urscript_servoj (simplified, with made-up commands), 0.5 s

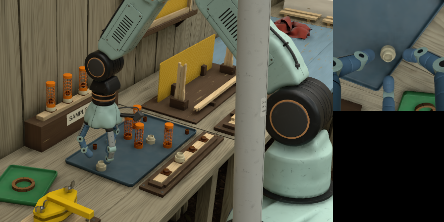R joints -18 34 107 -5 31 -87, 440 149 52, 0 0 -100, -33 95 0, 45, tips 0 -30 147, 27 16 147, -27 16 147. Torso joints 277. Base. Camera -594 898 776, 66 -62 -42, -66 -75 7
servoj([-0.3130, 0.5915, 1.8749, -0.0855, 0.5444, -1.5205])
rq_move(174)
set_thumb([0.000, -0.030, 0.147])
set_index([0.027, 0.016, 0.147])
set_middle([-0.027, 0.016, 0.147])
set_torso([0.277])
set_base([0.000, 0.000, 0.0000])

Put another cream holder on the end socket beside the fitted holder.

servoj([-0.3100, 0.6517, 1.8679, -0.0929, 0.4902, -1.5147])
rq_move(203)
set_thumb([0.000, -0.020, 0.147])
set_index([0.019, 0.011, 0.147])
set_middle([-0.020, 0.012, 0.147])
set_base([0.000, 0.000, -0.0001])
